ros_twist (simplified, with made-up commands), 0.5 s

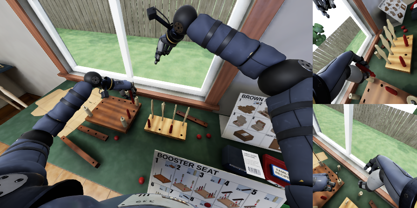R 646 72 431, -1 38 -92, 99 11 3, 25, tips 15 19 124, 15 74 125, 6 43 74, -10 40 66, -22 39 60. L 568 215 222, 14 -18 -97, -56 79 -23, 9, tips 15 -35 124, 24 -57 125, 6 -60 125, -10 -43 56, -22 -42 51. Base. Head 7 48. Camera 128 10 677, 66 8 -75, 12 -99 0

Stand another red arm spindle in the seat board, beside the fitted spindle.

right_twist: {linear: {x: 0.000, y: 0.000, z: 0.000}, angular: {x: 0.00, y: 0.00, z: 0.00}}
right_gripper: {position: 0.025}
right_thumb: {thumb_x: 0.000, thumb_y: 0.000, thumb_z: 0.000}
right_index: {index_x: 0.000, index_y: 0.000, index_z: 0.000}
right_middle: {middle_x: 0.000, middle_y: 0.000, middle_z: 0.000}
right_ring: {ring_x: 0.000, ring_y: 0.000, ring_z: 0.000}
right_little: {little_x: 0.000, little_y: 0.000, little_z: 0.000}
left_twist: {linear: {x: 0.023, y: 0.027, z: -0.162}, angular: {x: 0.00, y: 0.00, z: 0.10}}
left_gripper: {position: 0.000}
left_thumb: {thumb_x: -0.002, thumb_y: 0.001, thumb_z: 0.000}
left_index: {index_x: -0.001, index_y: 0.002, index_z: 0.000}
left_middle: {middle_x: 0.000, middle_y: 0.000, middle_z: 0.000}
left_ring: {ring_x: 0.000, ring_y: 0.000, ring_z: 0.000}
left_little: {little_x: 0.000, little_y: 0.000, little_z: 0.000}
cmd_vel: {linear: {x: 0.000, y: 0.000}, angular: {z: 0.000}}
head: {pan: 0.00, tilt: 0.00}
